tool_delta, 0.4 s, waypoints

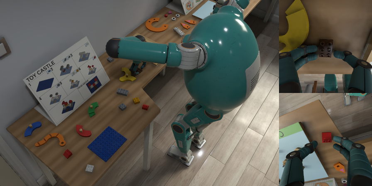R 547 1141 1585, 0 100 0, -81 0 -59, 41, tips 0 -30 146, 12 28 147, -12 28 147. L 5 1194 1169, 0 100 0, 65 0 76, 38, tips 0 28 129, 12 -27 131, -12 -27 131. Base. Camera 1195, 0 77 64, 100 -1 0

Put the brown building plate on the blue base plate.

R500500500500500500499t500500500i500500500m500500500 L500500505500500500495t500496500i500504499m500504499 B500500500
